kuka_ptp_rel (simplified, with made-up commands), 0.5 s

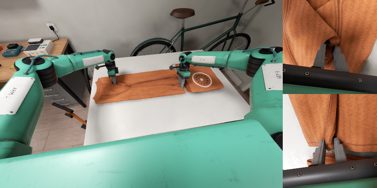R joints 84 46 -115 74 -75 82 -66, 579 -397 24, -39 0 -92, 92 0 -39, 19. L joints 83 14 -110 56 105 -78 -50, 685 118 32, -23 1 -97, 97 1 -23, 18. Torso joints 671. Base. Head -9 56. Camera 127 -12 649, 55 -8 -83, -15 -99 0

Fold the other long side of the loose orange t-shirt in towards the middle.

R: PTP_REL {A1 1.64, A2 3.72, A3 0.31, A4 6.62, A5 -5.06, A6 -6.25, A7 3.82}
R: GRIP(27.7)
L: PTP_REL {A1 1.20, A2 1.40, A3 -0.44, A4 3.91, A5 -2.81, A6 3.05, A7 2.02}
L: GRIP(28.5)
